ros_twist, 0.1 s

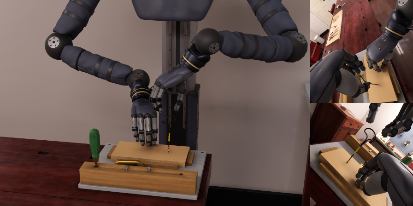R 431 -1 37, 36 14 -92, 87 32 39, 1, tips 15 39 124, 21 55 125, 4 55 125, -12 56 122, -27 58 110. L 449 56 160, -2 -1 -100, -24 97 0, 28, tips 15 -25 124, 21 -68 125, 4 -69 125, -12 -69 121, -27 -71 109. Base. Camera 1688 273 652, -91 -19 -36, -20 98 -1

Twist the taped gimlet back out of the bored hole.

right_twist: {linear: {x: 0.000, y: 0.000, z: 0.000}, angular: {x: 0.00, y: 0.00, z: 0.00}}
right_gripper: {position: 0.017}
right_thumb: {thumb_x: -0.004, thumb_y: 0.015, thumb_z: -0.007}
right_index: {index_x: 0.000, index_y: 0.000, index_z: 0.000}
right_middle: {middle_x: 0.000, middle_y: 0.000, middle_z: 0.000}
right_ring: {ring_x: 0.000, ring_y: 0.000, ring_z: 0.000}
right_little: {little_x: 0.000, little_y: 0.000, little_z: 0.000}
left_twist: {linear: {x: 0.006, y: 0.035, z: -0.002}, angular: {x: -0.01, y: -0.06, z: -2.12}}
left_gripper: {position: 0.029}
left_thumb: {thumb_x: 0.000, thumb_y: 0.000, thumb_z: 0.000}
left_index: {index_x: 0.000, index_y: 0.000, index_z: 0.000}
left_middle: {middle_x: 0.000, middle_y: 0.000, middle_z: 0.000}
left_ring: {ring_x: 0.000, ring_y: 0.000, ring_z: 0.000}
left_little: {little_x: 0.000, little_y: 0.000, little_z: 0.000}
cmd_vel: {linear: {x: 0.000, y: 0.000}, angular: {z: 0.00}}
